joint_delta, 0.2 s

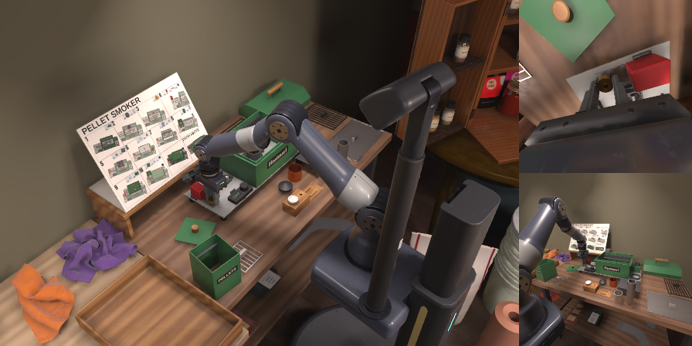R joints -17 58 62 0 60 -76, 604 169 62, 0 0 -100, 100 5 0, 27. Torso joints 507. Base. Camera -396 919 1278, 53 -52 -66, -71 -71 -1

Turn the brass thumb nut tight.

R500500499500501759493
